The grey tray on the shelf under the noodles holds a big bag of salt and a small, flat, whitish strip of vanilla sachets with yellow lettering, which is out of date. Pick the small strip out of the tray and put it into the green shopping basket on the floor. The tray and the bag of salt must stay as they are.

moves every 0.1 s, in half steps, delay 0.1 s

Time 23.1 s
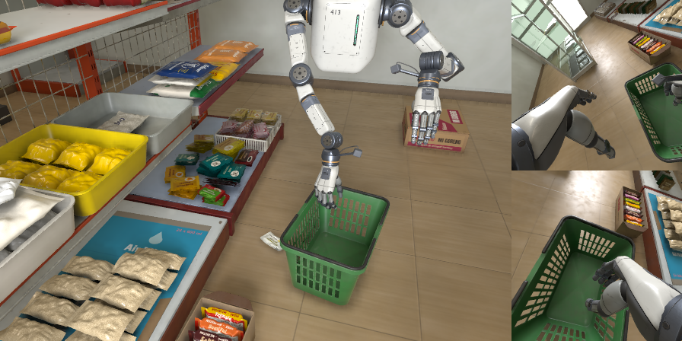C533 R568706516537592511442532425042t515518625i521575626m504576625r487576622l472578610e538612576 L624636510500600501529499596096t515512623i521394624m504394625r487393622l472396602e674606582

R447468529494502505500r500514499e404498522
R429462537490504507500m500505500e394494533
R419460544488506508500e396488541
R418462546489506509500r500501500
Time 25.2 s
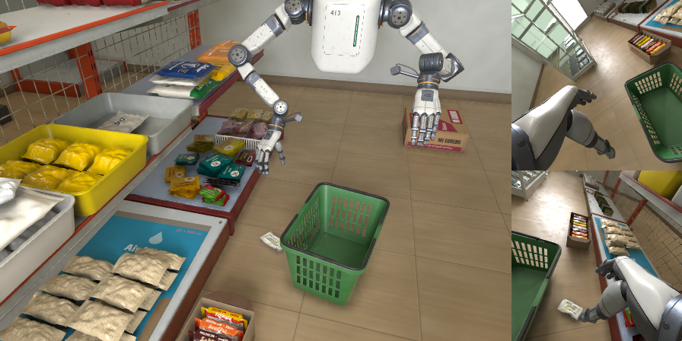C533 R514689547517597482430499429083t515497625i521596626m504596625r487596621l472596607e484602610 L624638510500600501529499596096t515512623i521394624m504394625r487393622l472396602e674607582

R500536500e500538500 L500536500e501538502
R500546500e502544499 L500544500e499542503
R500552500e506548499 L500552500e498544505
R500546500e502544499 L500548500e500542504
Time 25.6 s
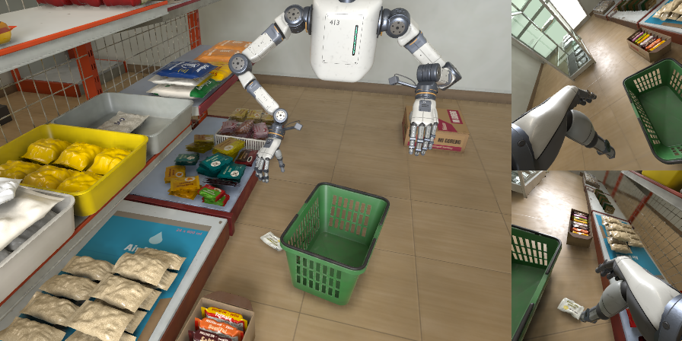C533 R514698547516597482430499429083t515497625i521596626m504596625r487596621l472596607e484610610 L624647510500600501529499596096t515512623i521394624m504394625r487393622l472396602e674615582

R500544500e502542499 L500544500e501542502
R500538500e500540500 L500538500e500540500
R503538501e500540500 L500538500e501540502
R500542500e500542500 L500540500e501540502
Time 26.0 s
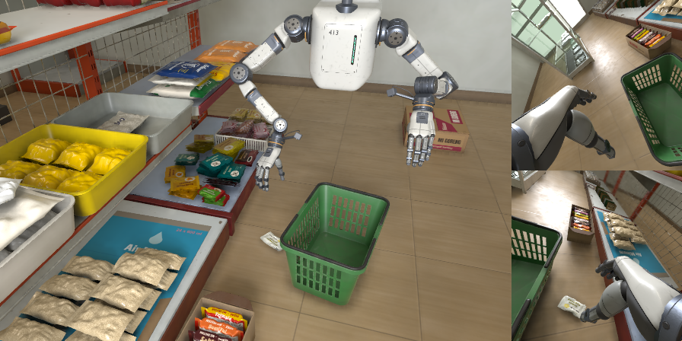C533 R514708547517597482430499429083t515497625i521596626m504596625r487596621l472596607e484619610 L624656510500600501529499596096t515512623i521394624m504394625r487393622l472396602e674624583

R500540500e500540500 L500540500e501538502
R500536500e500538500 L500538500e501538502
R500536500e499538498 L500538500e500538500
R500536500e499538498 L500536500e500538500
